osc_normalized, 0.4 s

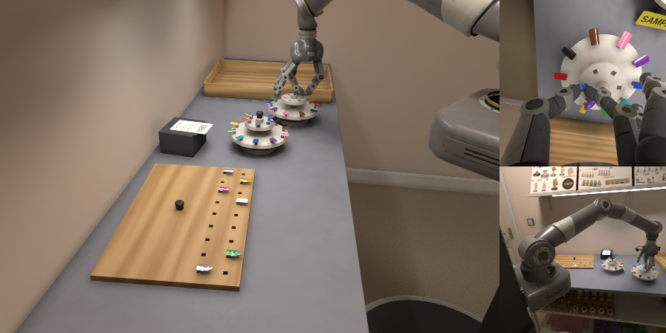R 750 -184 123, -3 -3 -100, 68 73 -4, 5, tips 0 -16 176, 30 99 174, 0 12 178, -30 100 174. Base. Camera -113 880 580, 63 -59 -50, -67 -74 2

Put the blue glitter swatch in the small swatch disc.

[0.057, -0.040, 0.000, -0.001, 0.001, 0.461, 1.00, 0.000, 0.000, 0.000, 0.000, 0.000, 0.000, 0.000, 0.000, 0.000, 0.000, 0.000, 0.000, 0.000, 0.000, 0.000]
